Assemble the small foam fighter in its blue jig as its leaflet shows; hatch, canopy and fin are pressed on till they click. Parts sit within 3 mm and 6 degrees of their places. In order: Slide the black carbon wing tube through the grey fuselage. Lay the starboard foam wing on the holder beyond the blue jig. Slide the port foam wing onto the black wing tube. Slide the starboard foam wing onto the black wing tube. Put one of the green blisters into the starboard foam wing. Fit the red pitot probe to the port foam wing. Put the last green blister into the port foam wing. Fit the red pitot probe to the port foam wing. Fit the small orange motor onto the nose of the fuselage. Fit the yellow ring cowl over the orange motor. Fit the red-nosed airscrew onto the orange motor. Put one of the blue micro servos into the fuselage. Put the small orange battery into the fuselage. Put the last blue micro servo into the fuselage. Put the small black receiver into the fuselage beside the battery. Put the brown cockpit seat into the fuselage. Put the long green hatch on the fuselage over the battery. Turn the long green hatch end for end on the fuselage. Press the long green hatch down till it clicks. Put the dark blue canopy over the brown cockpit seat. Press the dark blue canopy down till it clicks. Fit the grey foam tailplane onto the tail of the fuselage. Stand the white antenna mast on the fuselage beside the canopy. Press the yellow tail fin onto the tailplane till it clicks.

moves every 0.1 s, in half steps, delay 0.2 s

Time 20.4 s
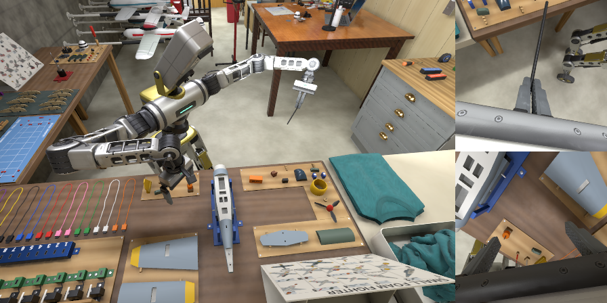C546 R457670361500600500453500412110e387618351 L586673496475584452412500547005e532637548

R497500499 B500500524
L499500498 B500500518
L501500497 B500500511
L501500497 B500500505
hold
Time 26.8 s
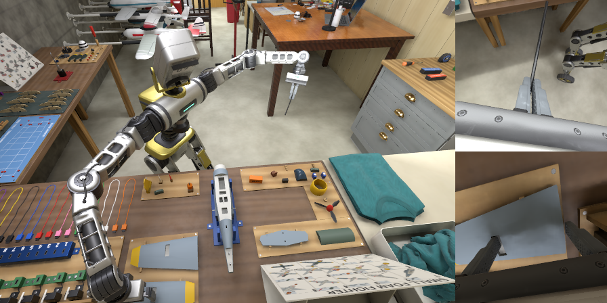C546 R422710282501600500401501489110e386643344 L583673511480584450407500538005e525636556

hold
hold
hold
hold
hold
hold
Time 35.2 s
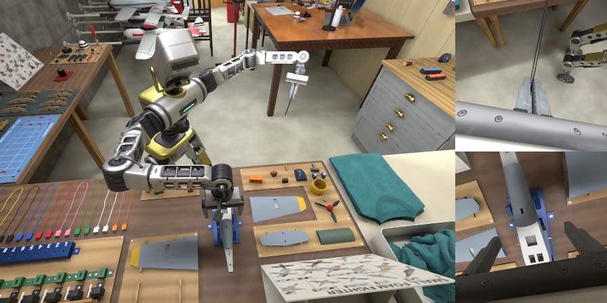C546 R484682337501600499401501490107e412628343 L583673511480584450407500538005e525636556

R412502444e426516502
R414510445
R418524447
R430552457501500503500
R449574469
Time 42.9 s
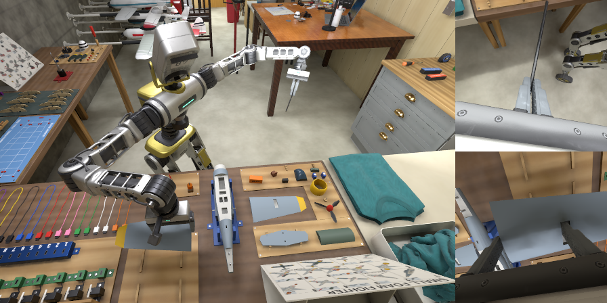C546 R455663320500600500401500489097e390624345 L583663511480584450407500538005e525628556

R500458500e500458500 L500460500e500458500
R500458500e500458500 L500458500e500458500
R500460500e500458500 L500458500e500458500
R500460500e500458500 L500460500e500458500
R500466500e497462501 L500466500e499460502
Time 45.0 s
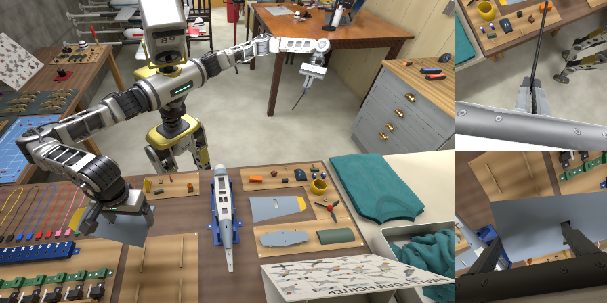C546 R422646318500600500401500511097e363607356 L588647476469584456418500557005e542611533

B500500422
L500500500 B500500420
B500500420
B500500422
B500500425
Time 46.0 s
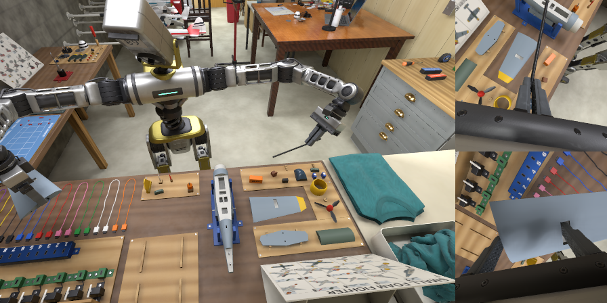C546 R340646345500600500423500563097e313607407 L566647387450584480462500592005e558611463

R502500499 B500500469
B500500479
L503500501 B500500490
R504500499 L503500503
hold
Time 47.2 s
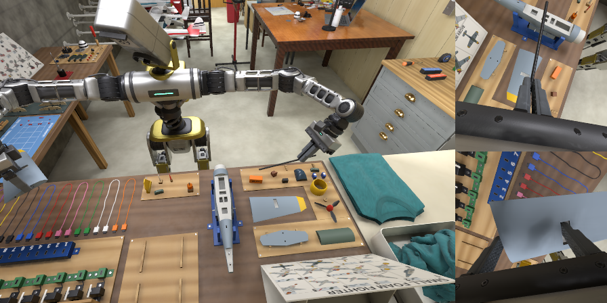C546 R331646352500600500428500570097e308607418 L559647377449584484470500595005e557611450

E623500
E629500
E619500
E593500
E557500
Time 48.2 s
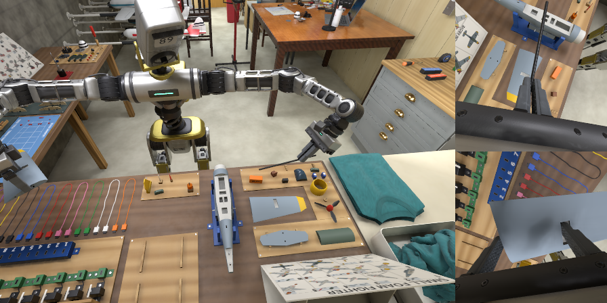C546 R331646352500600500428500570097e308607418 L559647376449584484470500595005e557611450

hold
R534514501500492500500 L492530493500504500500
R570528504500484500500 L485560486500506500500
R590536504500480500500 L482582480500510500500
R594540506500480500500 L480590479500510500500
R594542506500478500500 L478594478500510500500
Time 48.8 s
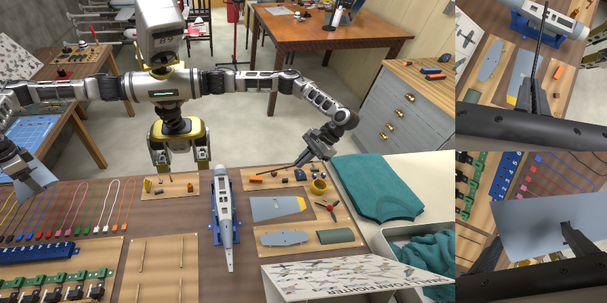C546 R343651353500600500422500562097e309607415 L556658374448584486474500597005e556613448

R594540506501478498500e528486461 L478594478498512499500e491516464
R596538505501478498500 L478594478498512499500
R596538505500480500500 L478592478500510500500
R595540507500480500500 L475590479500510500500
R594540506499478497500 L474584480498508499500
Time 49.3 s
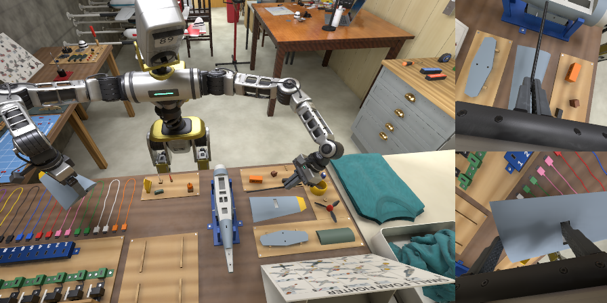C546 R369662354499600501411499546097e317604404 L550683368446584492485500599005e554619437

R595540504499478497500e553496450 L469566486498504499500
R596540505500478500500e564496445 L467546493500502500500
R595540507500478500500e568502447 L479524497
R594538506500478500500e570508451
R594538506498480499500e573514455
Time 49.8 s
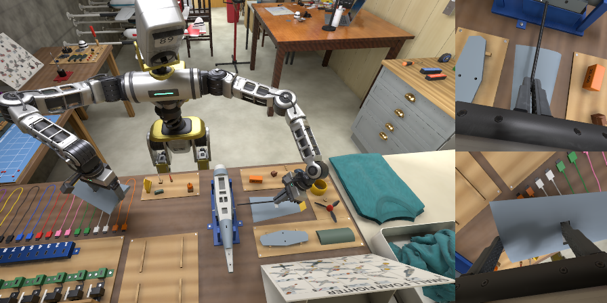C546 R395673356499600501404499526097e333604390 L543699365446584494489500599005e551625431

R596540505499480497500e577514459 L500498500
R595540504501478498500
R595540504500478500500
R595538504498478499500
R594538506498478499500
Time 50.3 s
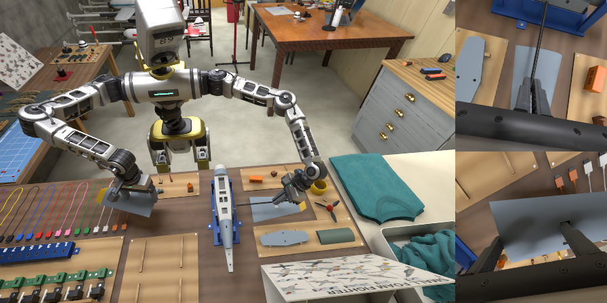C546 R421684357499600501400499507097e355609379 L543699365446584494489500599005e551626431

R594540506500480500500e589528487
R588542505500482500500e587528493
R569544505498488499500e568530498
R546540504498494499500e546528501
R522526501e522518501
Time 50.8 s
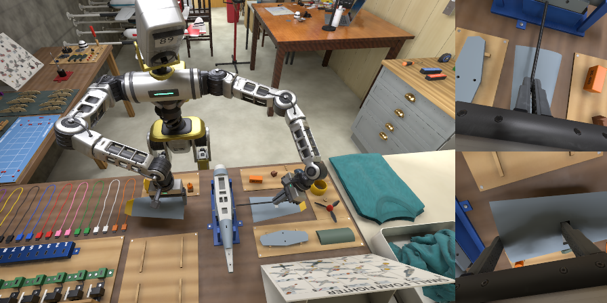C546 R444695359499600501401499490097e378617375 L543699365446584494489500599005e551625431

Re504508500
hold
hold
L500500516
L497500533
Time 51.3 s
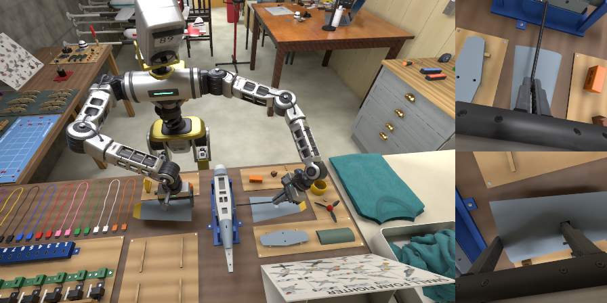C546 R447699359500600500401500489097e381620375 L543699365446584494489500599005e551625431

L497500540
L496500539
L491500527
L487500514
L491500504
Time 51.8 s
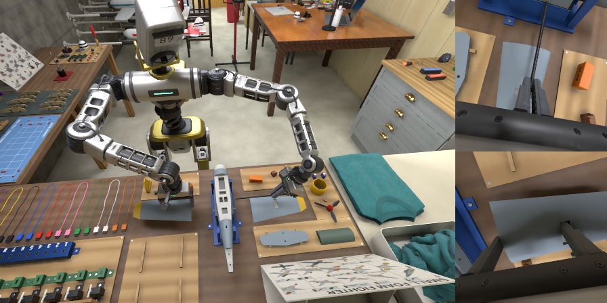C546 R447699359500600500401500489097e381620375 L541699374446584494489500599005e555624441

hold
hold
hold
L496500500500502500500
L493500500
L491500499e500492496
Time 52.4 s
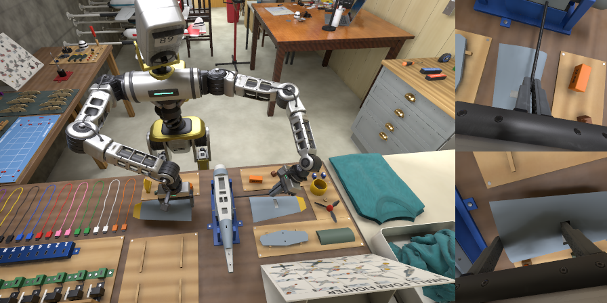C546 R447699359500600500401500489097e381620375 L540699374446584494489500599005e555624442

L494498499
L492498498
L491500499
L491500499
L491500499
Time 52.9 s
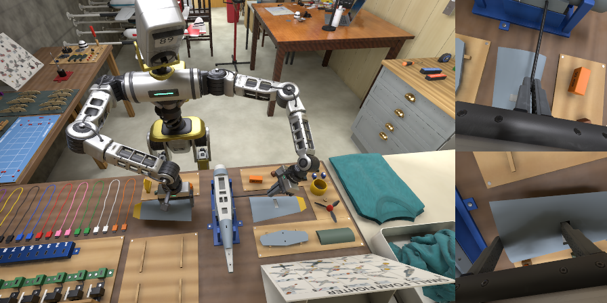C546 R447699359500600500401500489097e381620375 L538699374446584494490500599005e555623441

L493500500
hold
L500500500
hold
L496500500
L479500497
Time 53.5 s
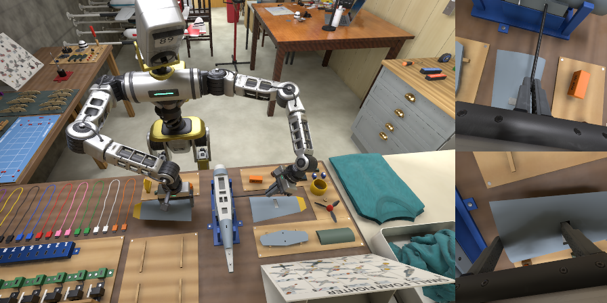C546 R447699359500600500401500489097e381620375 L536699374446584494490500599005e555623442

L461500496
L449500496
L446500494
L446500494
L447500495
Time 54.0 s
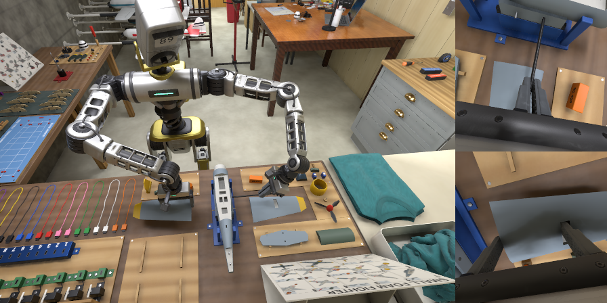C546 R447699359500600500401500489097e381620375 L526699373446584494490500599005e555622441

L447500495e498490487
L447500495
L448498493
L452500495
L460500497
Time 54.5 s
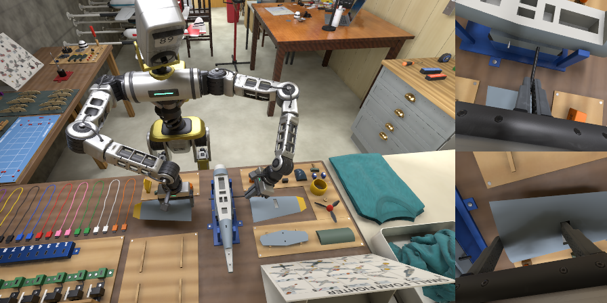C546 R447699359500600500401500489097e381620375 L512699371446584494490500599005e554621438

L469500498
L474500497
L477500496500500500510
L487500499500500500508
hold
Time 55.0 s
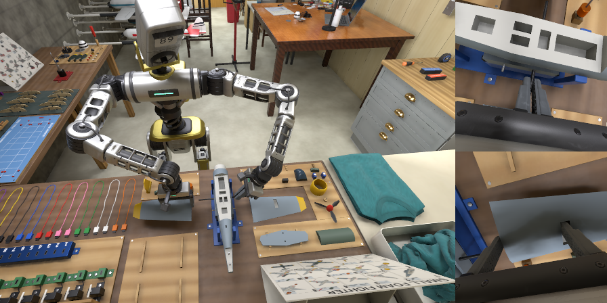C546 R447699359500600500401500489097e381620375 L503699370446584494490500599015e553621435

hold
L500500500500500500487
hold
hold
hold
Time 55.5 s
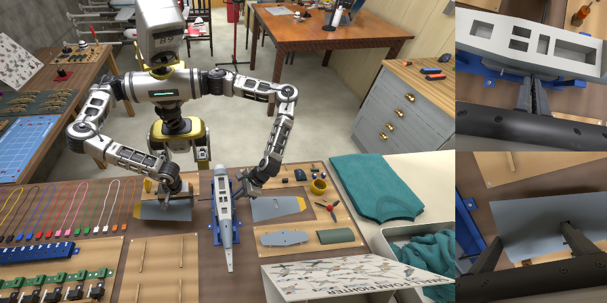C546 R447699359500600500401500489097e381620375 L503699370446584494490500599005e553621435

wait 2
R511500504501500498500
R521500508
R526500511
R524500510
R519500507
R511500502
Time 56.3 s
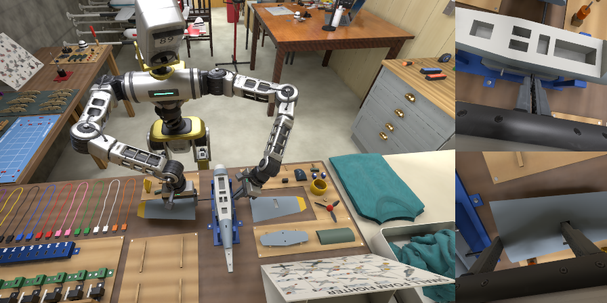C546 R452699361500600501401500489097e385621376 L503699370446584494490500599005e553621435

R507498500
R507498500
Re507494500
R504500500
hold
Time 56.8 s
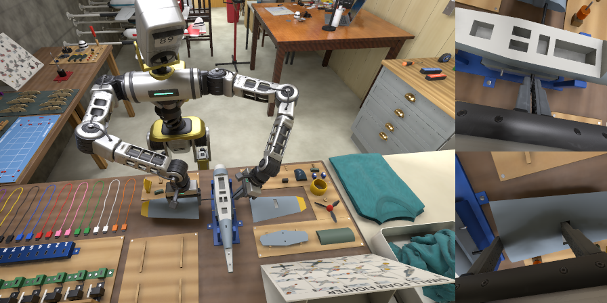C546 R454698361500600501401500489097e387621376 L503699370446584494490500599005e553621435

hold
hold
R521500503
R542500504
R550502506
R545502506
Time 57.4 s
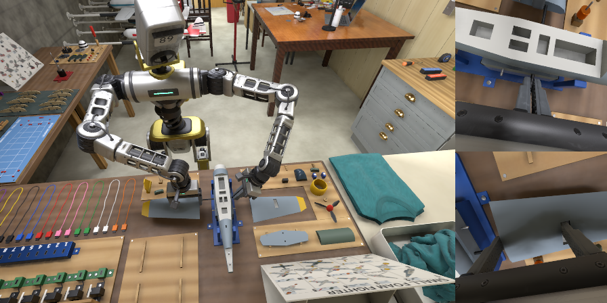C546 R457698362501600501401501489097e392622377 L502699370446584494490500599005e553621435

R529500503
hold
hold
hold
R500500500
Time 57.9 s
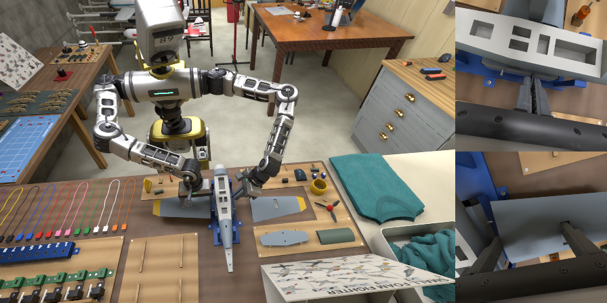C546 R465699362500600501401500489097e398623379 L503699370446584494490500599005e553621435

L500500500500500500515
hold
hold
hold
hold
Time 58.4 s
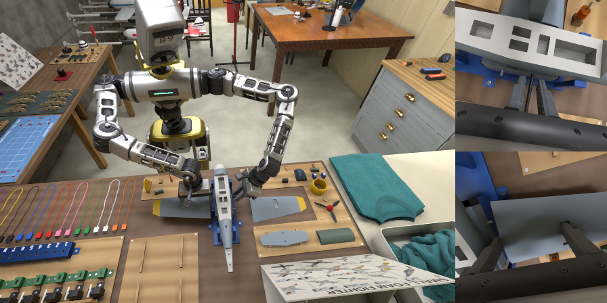C546 R465699362500600501401500489097e398623379 L503699370446584494490500599020e553621435

hold
L503496499
L518476497501496498500
L533460491502492497500
L537468480506482494500
L534486466511470493500
L529498462512466491500
L527504462511466490500e490490478
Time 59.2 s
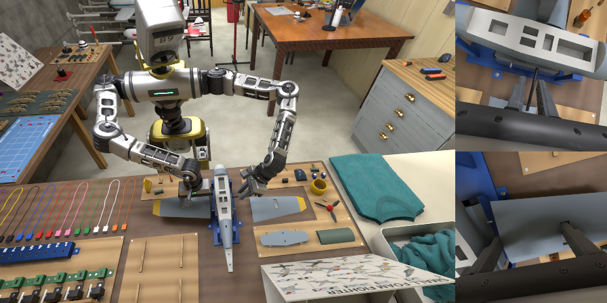C546 R465699363500600501401500489097e398623379 L509693367450586492480497598020e553618436

L524506470510464492500e490486481
L525506477510464492500
L524506482512466491500e494498490
Re502494501 L524508486512466491500e497504494
L522508490511464490500
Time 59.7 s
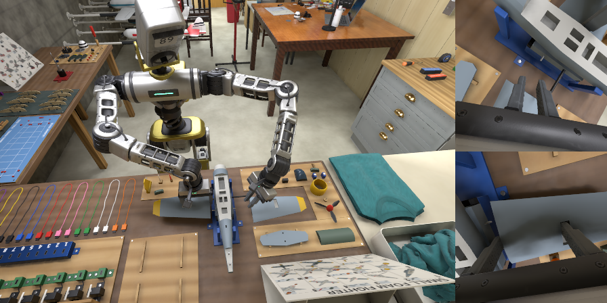C546 R465699362500600501401500489097e398624379 L517694358462591486446490583020e551616431

L522506494511464490504
L521506496512466491500
L522506499512466491508e498500496
L521506500511466490500e499504497
L521506503511464490510e499502497
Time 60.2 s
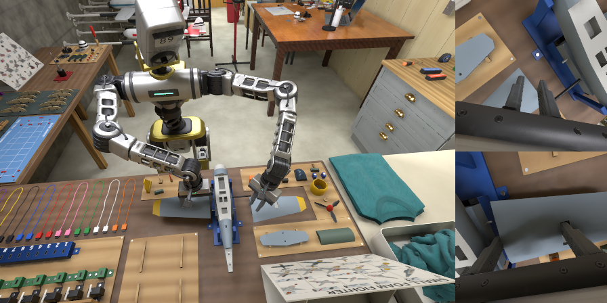C546 R465699362500600501401500489097e398623379 L522695356473595486423488563031e550615430

L520506505512464491500e498498496
L520508509512466491510
L519506511511466490500e501502503
L518504517511466490515e502504504
L518506524512464491500
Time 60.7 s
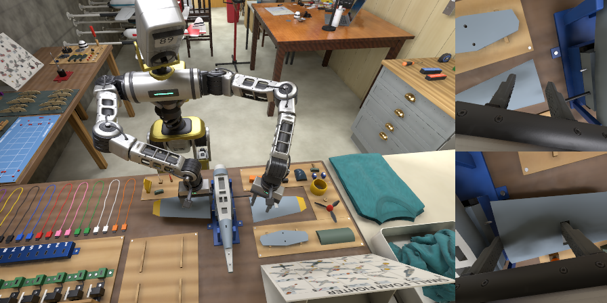C546 R465699362500600501401500489097e398623379 L528697358488599490405491530051e550616429

L518506529511464493526
L517508535511466493500e509508517
L516510537511468490515e509510517
L512526530510474492500
L508536518505484496500
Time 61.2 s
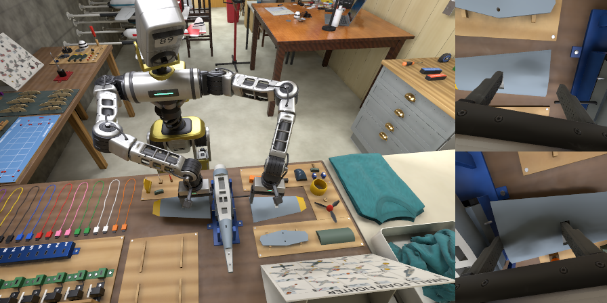C546 R465699362500600501401500489097e398623379 L533699366497600497400497500106e552617432

L503528511503492499500
L501510503
hold
hold
L500500500
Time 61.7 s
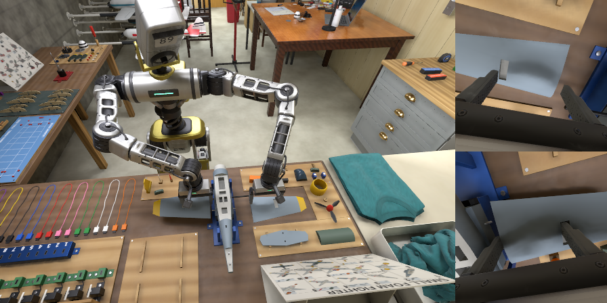C546 R465699362500600501401500489097e398623379 L534704369500600500401500489107e551619432

L498506499
L495520493
L494534490501502498500
L495542493
L499536497
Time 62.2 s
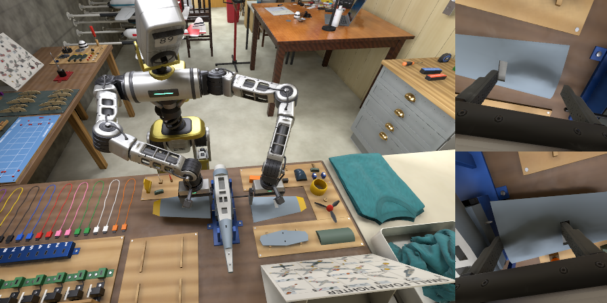C546 R465699363500600501401500489097e398623379 L533707368500600500401500489107e550620429

L500520500
hold
hold
L500498500499500502489
hold
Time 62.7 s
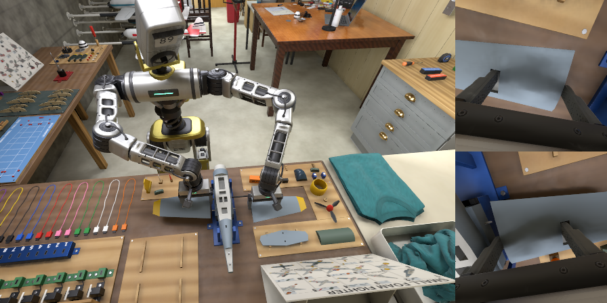C546 R465699362500600501401500489097e398623379 L533714368500600501400500490107e549622428

L500500500500500500500
hold
hold
hold
hold
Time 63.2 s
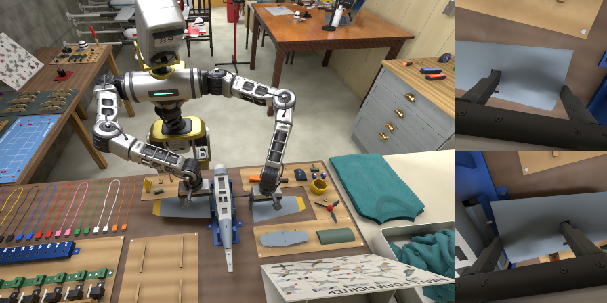C546 R465699362500600501401500489097e398623379 L533713368500600500400500490099e549622428

hold
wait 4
L500476496
L503454488
L509452461
L515458442e477484464
